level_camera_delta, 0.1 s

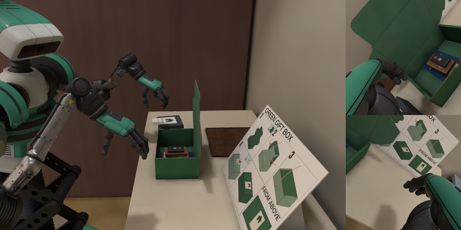R -146 411 698, 0 100 -1, 100 0 -2, 96, tips 15 -12 123, 21 106 124, 4 106 125, -13 107 122, -28 104 102. L -83 430 1114, 10 99 -1, -93 10 36, 61, tips 15 -9 125, 24 -85 125, 7 -85 125, -10 -40 66, -21 -39 60. Base. Camera 626, -1 39 92, 100 1 0

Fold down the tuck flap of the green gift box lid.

R500500501t500500500 L500500501500500500501t500500500i500500500m500500500r500500500l500500500 B502491516
